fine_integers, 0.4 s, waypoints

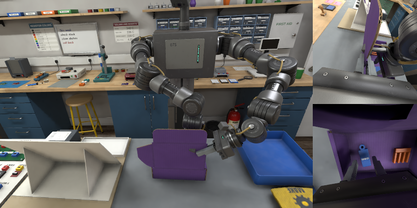R 548 11 52, 1 0 -100, 15 -99 0, 43. L 633 33 175, -7 -84 -54, -100 8 0, 7. Base. Camera 1164 -74 673, -88 -9 -47, -7 100 -5
54769,1127,5230,31301,2419,183,4307,63311,3281,17538,15386,-16661,8411,700,0,0,0

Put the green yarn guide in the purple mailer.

53923,-4382,11683,31285,2494,99,4363,63438,3460,17173,15449,-16741,8397,0,0,0,7
